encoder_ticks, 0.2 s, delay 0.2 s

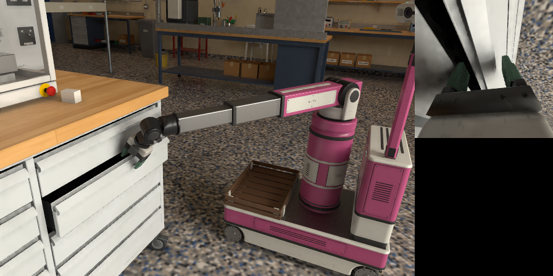R joints -52 87 221 221 -27 -68 -31, 645 773 115, 54 0 -84, -84 1 -54, 66. Camera -146 1750 728, 39 -84 -39, -90 -43 3
1458,3036,221,221,1735,1279,1692,66

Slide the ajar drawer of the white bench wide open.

1462,3028,224,224,1735,1287,1692,66
